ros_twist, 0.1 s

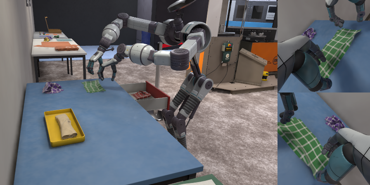R 789 -123 943, -2 -3 -100, 93 38 -3, 53, tips 21 21 153, 30 95 154, 6 95 155. L 746 85 939, 5 0 -100, -89 45 -4, 54, tips 21 -21 154, 30 -96 155, 6 -95 155. Base. Camera 1183 1773 1433, -36 -87 -33, -93 37 4

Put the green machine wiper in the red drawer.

right_twist: {linear: {x: 0.063, y: 0.028, z: -0.002}, angular: {x: -0.02, y: -0.01, z: 0.62}}
right_gripper: {position: 0.053}
right_thumb: {thumb_x: 0.000, thumb_y: 0.000, thumb_z: 0.000}
right_index: {index_x: 0.000, index_y: 0.000, index_z: 0.000}
right_middle: {middle_x: 0.000, middle_y: 0.000, middle_z: 0.000}
left_twist: {linear: {x: 0.030, y: -0.021, z: -0.002}, angular: {x: 0.01, y: 0.05, z: -0.61}}
left_gripper: {position: 0.055}
left_thumb: {thumb_x: 0.000, thumb_y: 0.000, thumb_z: 0.000}
left_index: {index_x: 0.000, index_y: 0.000, index_z: 0.000}
left_middle: {middle_x: 0.000, middle_y: 0.000, middle_z: 0.000}
cmd_vel: {linear: {x: 0.000, y: 0.000}, angular: {z: 0.00}}
